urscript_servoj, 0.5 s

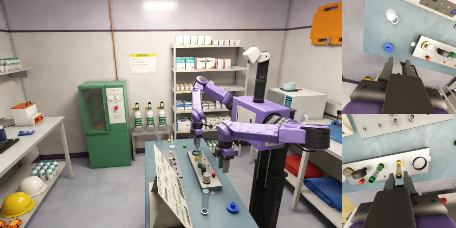R joints 128 34 50 123 -51 -72 99, 399 -114 162, 0 0 -100, -11 -99 0, 26. L joints 137 67 47 127 -46 -98 82, 401 260 214, 0 0 -100, 0 -100 0, 32. Torso joints 827. Base. Camera 850 1047 792, -22 -92 -32, -97 23 -1
servoj([2.2297, 0.5925, 0.8731, 2.1389, -0.8821, -1.2623, 1.7332]) # right
rq_move(185) # right
servoj([2.3908, 1.1657, 0.8173, 2.2168, -0.8022, -1.7056, 1.4384]) # left
rq_move(167) # left
set_torso([0.827])
set_base([0.000, 0.000, 0.0000])

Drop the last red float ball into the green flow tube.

servoj([2.1820, 0.6242, 0.8810, 1.9725, -0.8298, -1.3397, 1.5864]) # right
rq_move(174) # right
servoj([2.3873, 1.1599, 0.8185, 2.2114, -0.8013, -1.7027, 1.4361]) # left
set_base([0.000, 0.000, 0.0005])
